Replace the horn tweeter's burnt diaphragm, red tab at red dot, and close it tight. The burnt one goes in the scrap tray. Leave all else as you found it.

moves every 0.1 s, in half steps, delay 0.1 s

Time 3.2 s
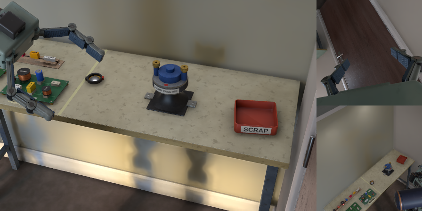C540 R463619411580548464551477583138e347574373

hold
B500499501
B502496502
B504491505
B506487508
B507483510
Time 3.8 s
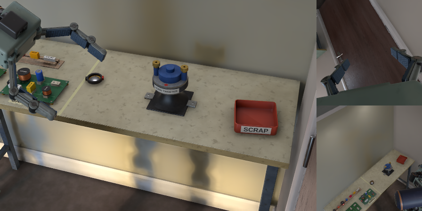C540 R466619412580548465550477584138e351574372

B509479512
B510475514
B512472516
B513470518
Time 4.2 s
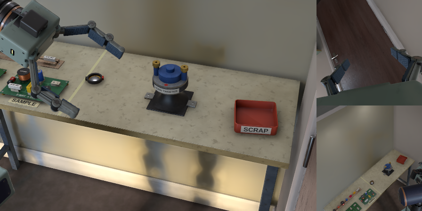C540 R476619413582548468547477585138e364574369

B514467519
B515465520
B516464521
B516464521
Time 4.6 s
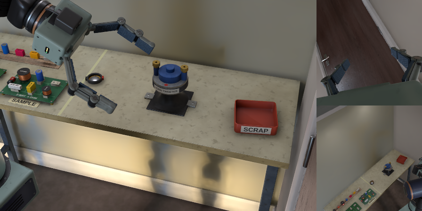C540 R492619417583548473541477588138e383574366

B516463522
B516462522
B516463521
B515465521
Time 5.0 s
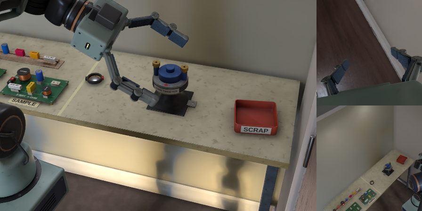C540 R509619422585548479536477591138e404574364

B515466520
B514468519
B512471517
B511473516
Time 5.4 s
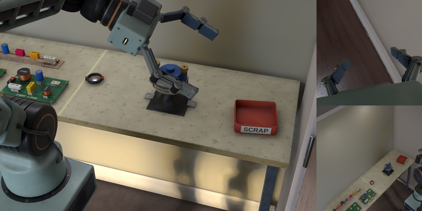C540 R524619428586548484530477593138e422574364

B510477513
B509480511
B507485509
B505489507
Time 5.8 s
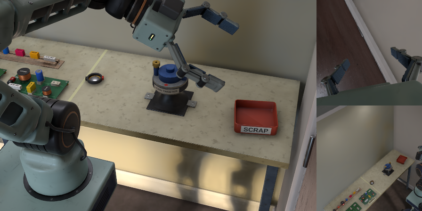C540 R533619432586549487527477594138e431574364

B503492505
hold
hold
hold
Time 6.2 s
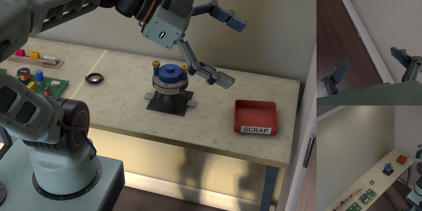C540 R536619434587549488525477594138e436574364

hold
hold
hold
R498506512512508502460
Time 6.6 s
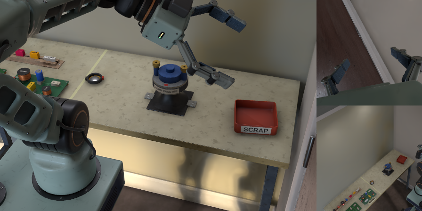C540 R536619434587548488525477594138e435574364

R496514524528516502460
R494522536540522504460
R491528541550528506460
R491530545554534507460
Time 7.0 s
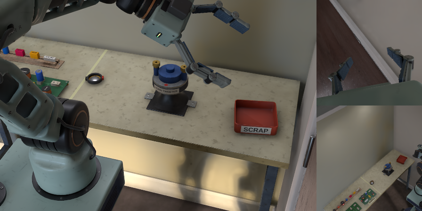C540 R535624440583555489541453578107e437569371

R490530547554536507460
R490530547552536506460
R491528545549538508467
R491528545551540508500
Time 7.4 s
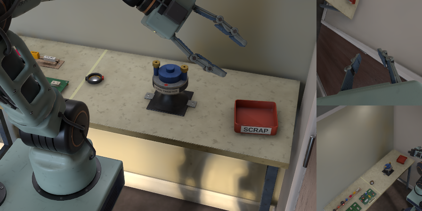C540 R533630451577563489562432541048e439563383

R491530545549540508500e529484535
R491530545547540508500e537488532
R492530547547542508500e535488536
R490528547547546508500e530488539
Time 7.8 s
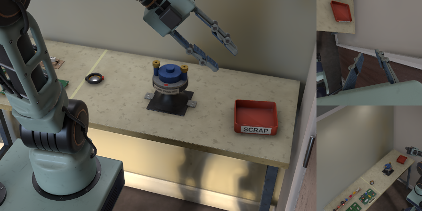C540 R531637461570571490571430493045e446560392

R489530547545546507500e526490541
R490530547543546507500e524492542
R490530547543546509500e519492544
R491528545541548509500e515492545
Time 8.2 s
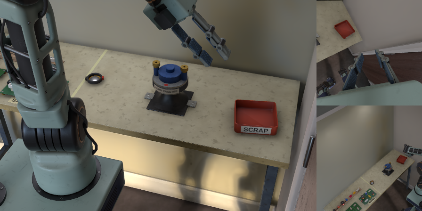C540 R528643471562578491564444447045e451557402

R491528545539550508500e511494548
R490530547539550508500
R491530545537552510500
R491528545537554510500
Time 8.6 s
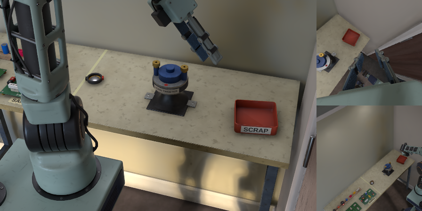C540 R526650481553585492539468414045e452556414

R490528547535554510500
R491528545533554509500
R491530545531554509500
R490530547531556511500
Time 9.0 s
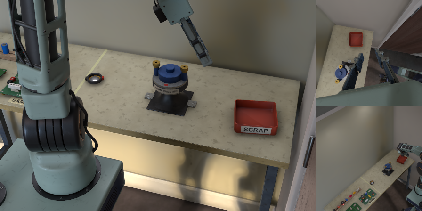C540 R524656491544590493501492400045e451557427

R490530549529558511500
R490528547527556510500
R489528545525558510500
R489528545525558510500
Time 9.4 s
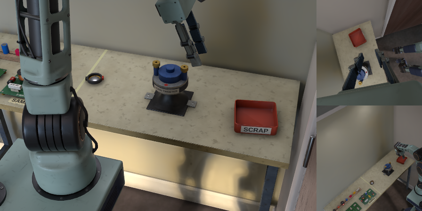C540 R522662501534594495457510410045e452559440

R490530547522558512500
R491530545520560511500
R491530545518560511500
R490528547518560511500
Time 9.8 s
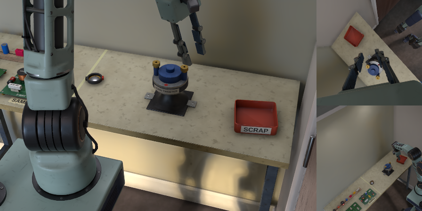C540 R519669511523597496421516441045e453564452

R490528547517562511500
R491528545514560512500
R490530547512560512500
R490530547510562514500e499536559
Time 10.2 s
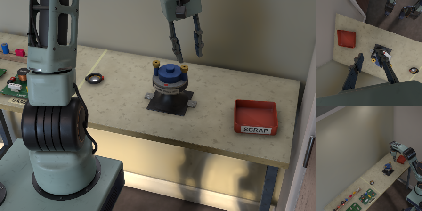C540 R517674520514599498403513479045e454568461

R491528545510562514500e497538556
R489526543508556511500e503534543
R492524537504552511500e508530536
R493518531503542509500
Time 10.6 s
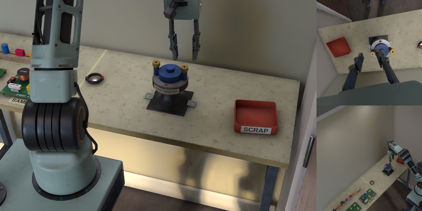C540 R515681531503600499404503529045e455578475

R497514522503530507500
R498508510
R500502502502504500500
hold
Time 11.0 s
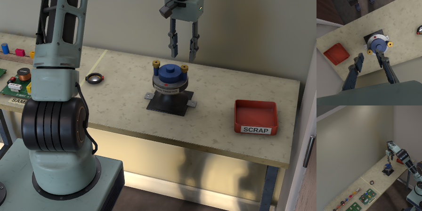C540 R515683534500600500409500542045e456580477

hold
R503516505500498500488
R507532507
R507542507498500500500
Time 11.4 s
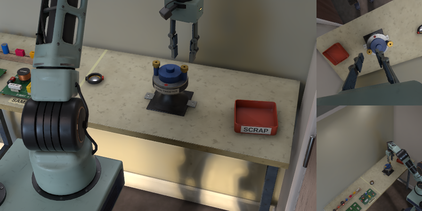C540 R515685534500600500409500541042e456581478

R505540507
R501536504
R500526500
R500514500
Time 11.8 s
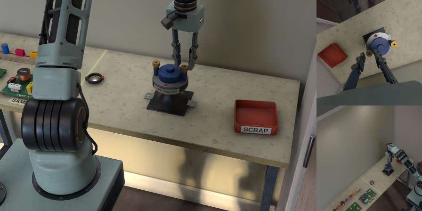C540 R516694535500600499409500542033e457585482

R500504500
hold
hold
R498504498
R498510498
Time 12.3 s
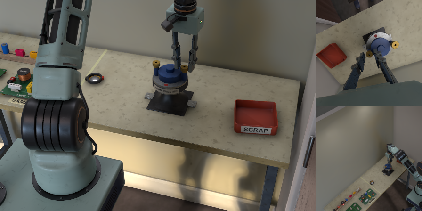C540 R516695535500600499409500542033e458586482

hold
hold
hold
R500500500500500500482
hold
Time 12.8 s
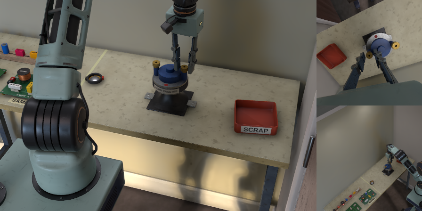C540 R515696535500600499409500542033e457586483

hold
hold
hold
hold
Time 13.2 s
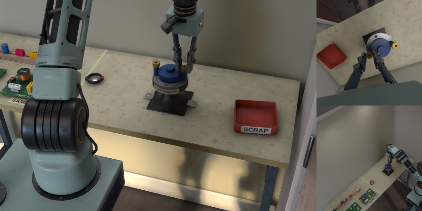C540 R515696535500600499409500542023e458586483

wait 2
R500500500500498500500
R500500500500488500500
R500500500500472500500
R500500500500436500500
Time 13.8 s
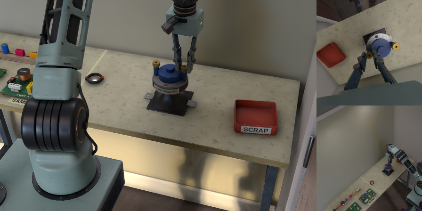C540 R515696535500600499405500532023e458585482

R500500500500402500500
R500500500500386500500
R500500500500384502500
R498500500500382502500
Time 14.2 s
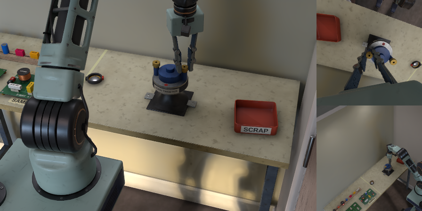C540 R516696535500600500407500464023e462583479

R498500500500384502500
R498500500498382502500
R498500500498384502500
R496500497498382502500
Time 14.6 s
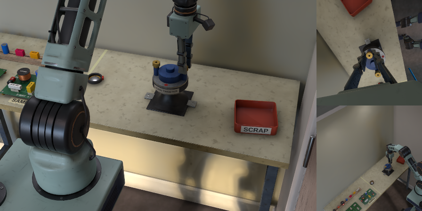C540 R516696535500600500479500402023e470581474

R496500497498382502500
R496500497498384502500
R497500495498384502500
R497500495498382502500
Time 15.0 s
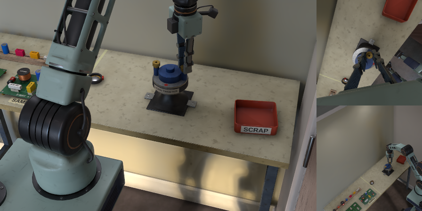C540 R516696536500600501562500422023e476580471

R497500495496382499500
R499500494496382499500
R499500494496384499500
R499500494498382500500
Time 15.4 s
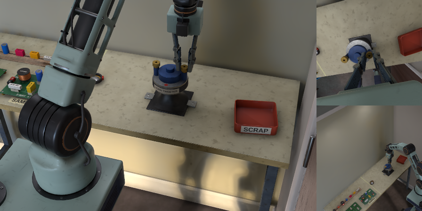C540 R515696536500600500600500499023e482581467

R501500494498382500500
R501500494498384500500
R501500494498384500500
R503500494498384500500
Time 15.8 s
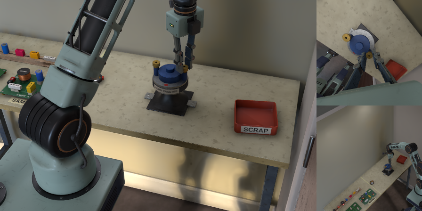C540 R515696536500600500564500577023e488582464

R503500494498384500500
R503500494498384500500
R503500494498384500500
R505502497498384500500
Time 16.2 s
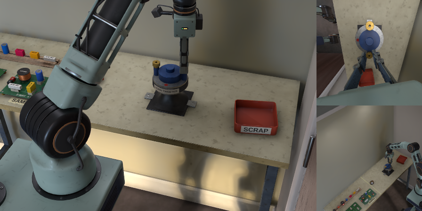C540 R515696535500600500492500600023e493583462

R505502497498384500500
R505502497498382500500e537520482
R505502497498392500500
R502502498498432500500
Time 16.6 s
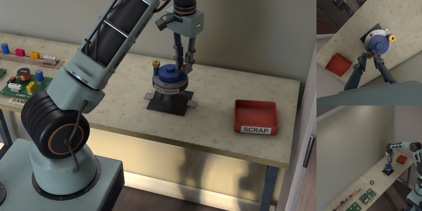C540 R515696535500600500413500550023e502587457

R502502498498476500500
hold
hold
R502502498498512500510
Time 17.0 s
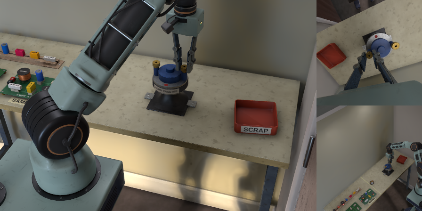C540 R515696535500600500408500540023e503588457

R502502498498528500508
R502502498500564498500
R500500500500600498500
R498498500500616500500
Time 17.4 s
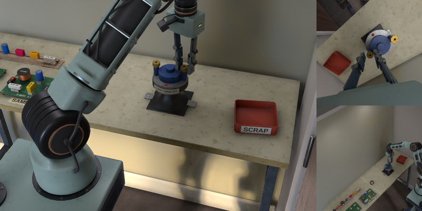C540 R516696535500600500435500576031e499586458

R500500502500618500500
R500500500500618500500
R500500500500616500500
R500498500500618498500
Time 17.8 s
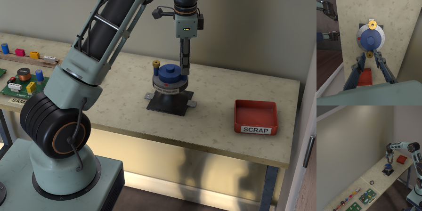C540 R516696535500600500518500598031e492583462

R500500500500618498500
R498500500500618500500
R500500500500616500500
R500500500500616500500
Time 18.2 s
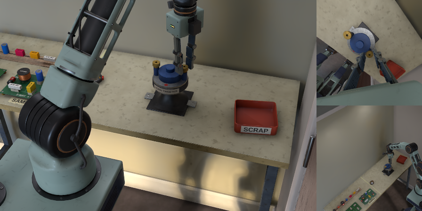C540 R515696535500600500582500557031e487581464

R500500500500618500500
R500500500500616500500
R500500502500618498500
R500500500500616498500
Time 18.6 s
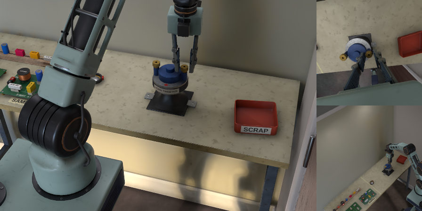C540 R516696535500600500593500462031e479581469

R498500500500618500500
R500500500500618500500
R500500500500618500500
R500500500500614500500
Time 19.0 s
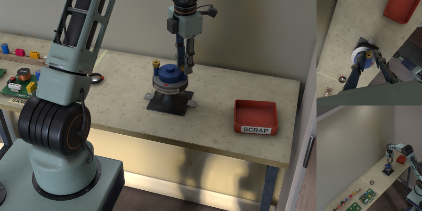C540 R515696535500600499529499404031e473581473

R500500500500616500500
R500500500500616498500
R498500500500620498500
R498500500500616500500
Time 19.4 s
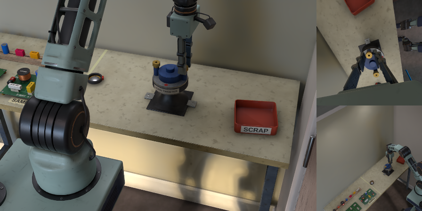C540 R516696535500600499454500411031e469582475

R500500500500616500500
R500500500500618500500
R500500500500618500500
R500502500500616498500
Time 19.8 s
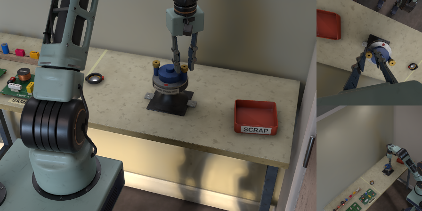C540 R515696535499600499400499490031e461584480

R500500500500610498500
R500500500500568500500
hold
hold
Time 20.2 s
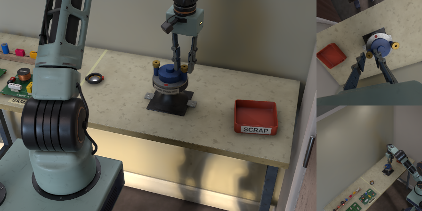C540 R516696535500600500409500542031e457586483

hold
R498500500500488500486
R500500500500472500500
R500500500500436500500
